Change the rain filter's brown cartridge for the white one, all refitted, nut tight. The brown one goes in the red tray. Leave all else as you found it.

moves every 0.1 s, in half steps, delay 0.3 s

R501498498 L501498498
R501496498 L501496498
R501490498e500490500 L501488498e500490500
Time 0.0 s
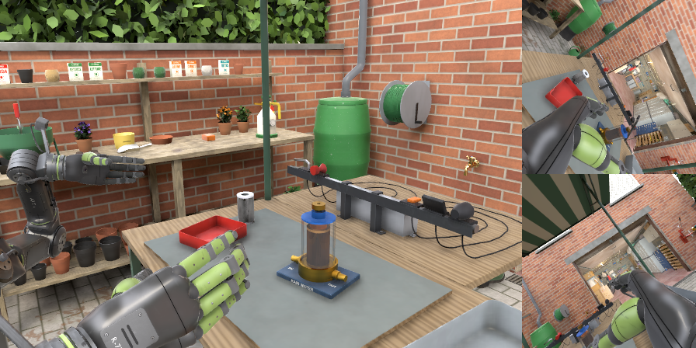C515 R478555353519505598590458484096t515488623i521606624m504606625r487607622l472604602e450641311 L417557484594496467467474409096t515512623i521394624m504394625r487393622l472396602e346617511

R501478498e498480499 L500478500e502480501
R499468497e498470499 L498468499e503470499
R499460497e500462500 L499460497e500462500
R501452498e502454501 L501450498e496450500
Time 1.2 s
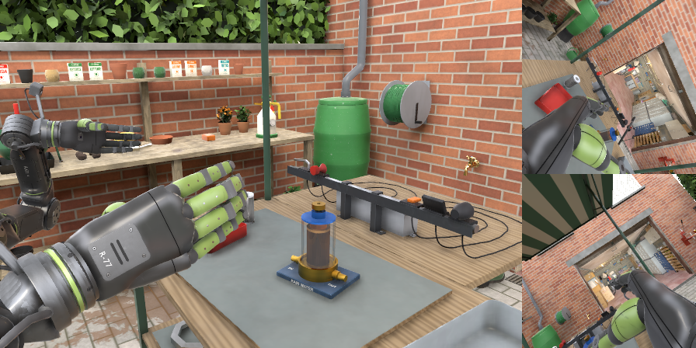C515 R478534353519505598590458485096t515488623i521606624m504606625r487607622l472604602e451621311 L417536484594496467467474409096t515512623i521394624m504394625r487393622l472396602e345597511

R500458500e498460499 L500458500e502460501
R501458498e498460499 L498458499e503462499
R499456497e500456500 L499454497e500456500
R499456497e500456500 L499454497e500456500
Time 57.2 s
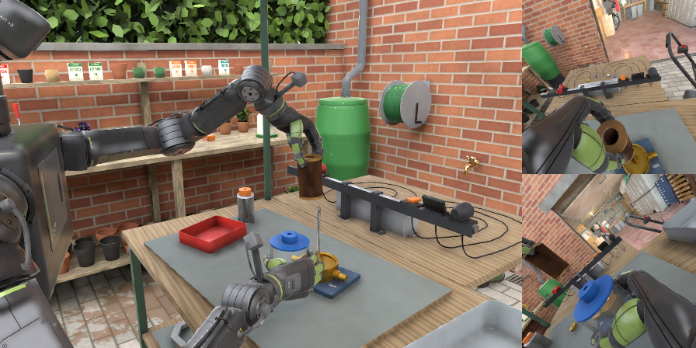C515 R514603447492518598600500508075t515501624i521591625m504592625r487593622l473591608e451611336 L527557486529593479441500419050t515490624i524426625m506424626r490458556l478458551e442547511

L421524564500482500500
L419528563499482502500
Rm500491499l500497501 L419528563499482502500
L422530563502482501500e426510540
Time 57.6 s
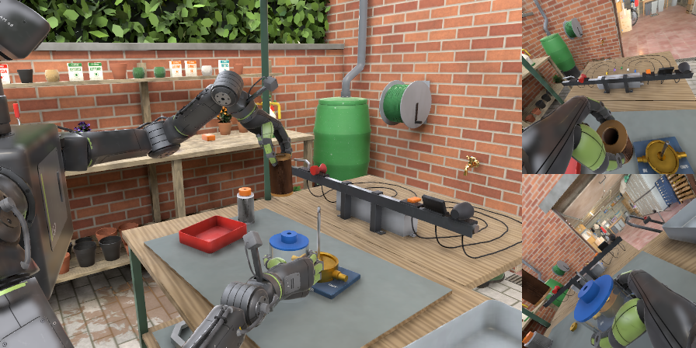C515 R514603448492518598600499508075t515502624i521592625m504593625r487594622l472592608e451611336 L510560501532593483453500412050t515490624i524426625m506424626r490458556l478458551e429551524

L424532561502482501500
L425534560499482502500
L425536560499482502500
L426542558500482500500
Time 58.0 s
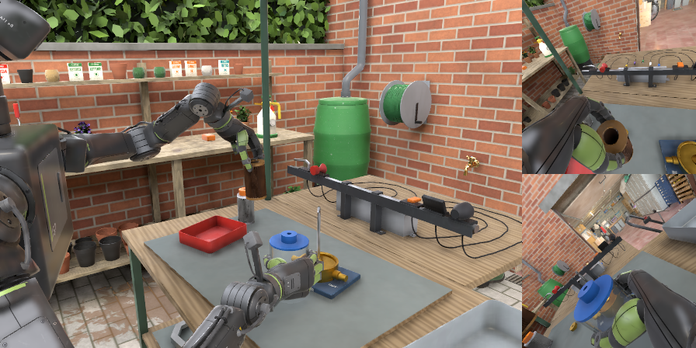C515 R514603448492518598600499508075t515502624i521592625m504593625r487594622l472591609e452611336 L493567515534593488466501406050t515490624i524426625m506424626r490458556l478458551e413555534

L427544557500482500500
L429550555499480502500
L432552551499482502500
L440558544502482501500
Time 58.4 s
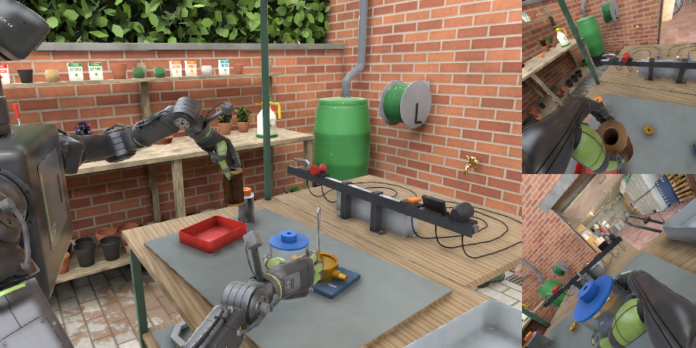C515 R514603448492518598600499508075t515502624i521592625m504593625r487594622l472591609e452611336 L477576529535593493479500402050t515490624i524426625m506424626r490458556l478458551e393557541

L452560536502484501500
L471552520500488500500t500484499r499499499
Ri500483500l501498501 L486534507500492500500
L494516501
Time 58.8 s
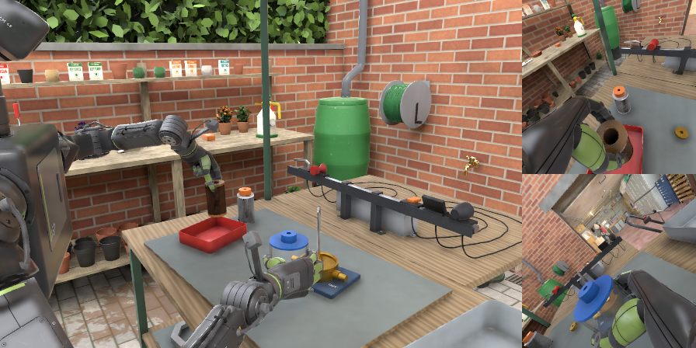C515 R514603448492518598600499508075t515502624i521592625m504593625r487594622l472591609e452611336 L463589541535593498493500400050t515490624i524426625m506424626r490458556l478458551e374555542

hold
hold
hold
hold
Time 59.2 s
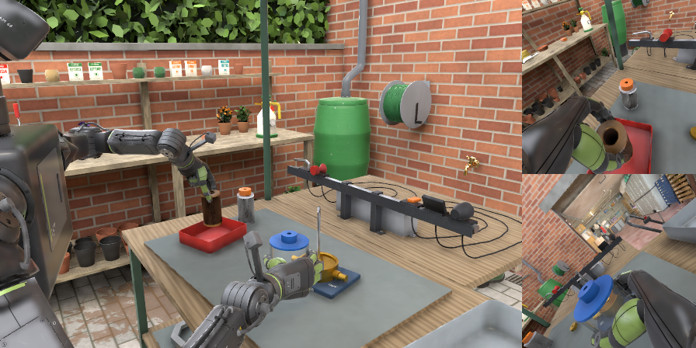C515 R514603448492518598600500508075t515502624i521592625m504592625r487594622l472591608e452611336 L460596543535594499498500400050t514490624i524426625m506424626r490457556l478458551e370554542

L500496497
L501496496
hold
hold
hold
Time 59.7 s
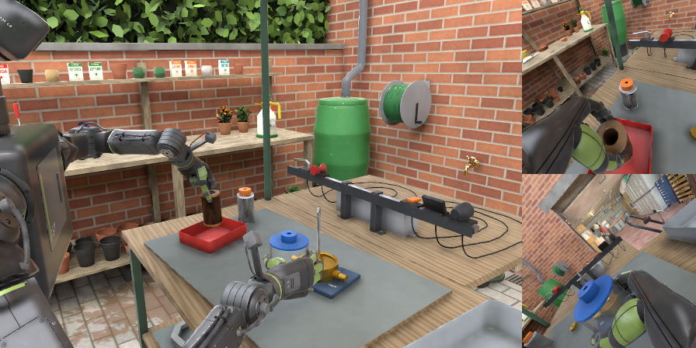C515 R514603448492518598600499508075t515502624i521592625m504592625r487594622l472591608e452611336 L461596543535594499498500400050t514490624i524426625m506424626r490457556l478458551e370554542

L497512497
L498528496
L500540497
L500544497t502484499m500508498
L497538497501500498500
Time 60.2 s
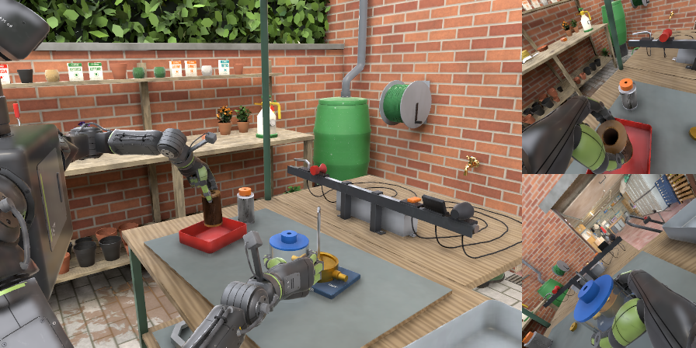C515 R514603448492518598600499508075t515502624i521592625m504592625r487594622l472591608e452611336 L461597543535594499498500400050t514490624i524426625m506424626r490457556l478458551e370555542

L497526497
L497516497
L500510497
L498506496
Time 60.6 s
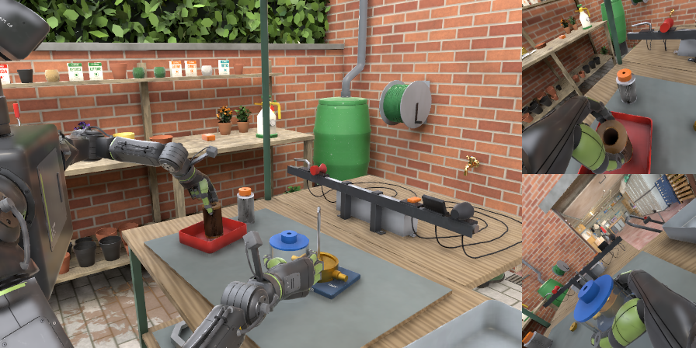C515 R514603448492518598600500508075t515502624i521592625m504592625r487594622l472591608e452611336 L461606543535594499498500400050t514490625i524426625m506424626r490457556l478458551e370557542

hold
hold
L498496499500500500500
hold
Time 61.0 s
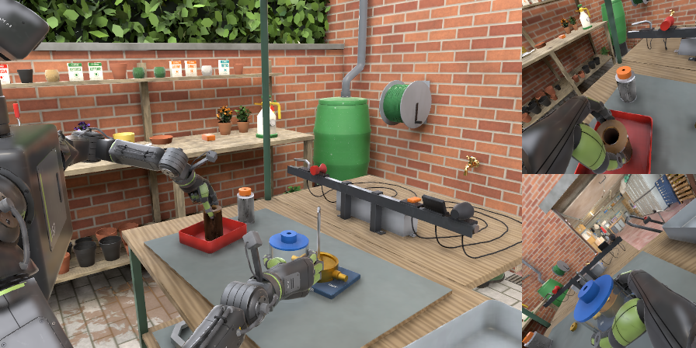C515 R514603448492518598600499508075t515502624i521592625m504592625r487594622l472591608e452611336 L461609543536593500498501400050t516490625i524426625m506424625r490457556l478458551e370557542

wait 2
L498502496t499486499i499507499m500506499
L497506495t500494500i500503500m500502500
L497506495499500502500t500501500i500499500m500499500
L498500496t500503500i500497500m500497500
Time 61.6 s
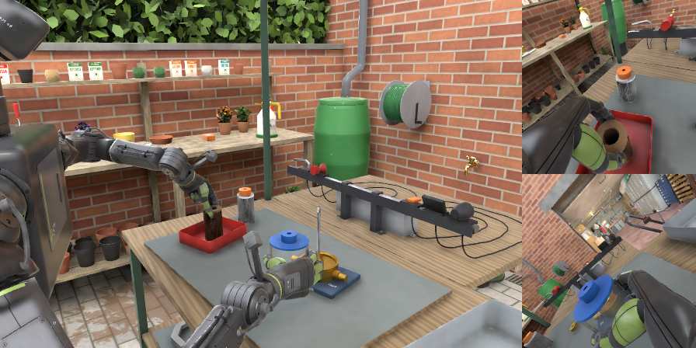C515 R514603448492518598600499508075t515502624i521592625m504592625r487594622l472591608e452611336 L461609543536593500498500400050t516490625i524426625m506425625r490457556l478458551e370557542

L500480497t500505500i500496500m500496500
L502454501t500513499i500482499m500483499r500501504l500502503
L510434516t499511500i500483500m500484500l500501503
L522426533500498500500t499505500r500502507l501502506
